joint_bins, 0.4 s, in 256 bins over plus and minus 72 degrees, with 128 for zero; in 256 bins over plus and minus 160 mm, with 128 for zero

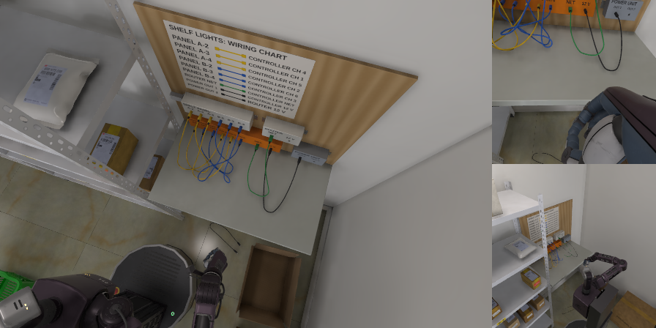R joints 50 121 -51 128 110 -47 49, 325 -355 970, 1 50 -86, 87 -43 -24, 0, tips 14 34 90, 16 43 91, 6 36 58, -9 35 51, -18 34 47. Torso joints 559. Base. Camera 370 -474 1977, 31 10 -94, 32 -95 1

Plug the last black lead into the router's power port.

127 128 129 128 129 128 128 1 128 128 128 128 128 128 128 128 128 128 128 128 128 128 128 96 128 128 128
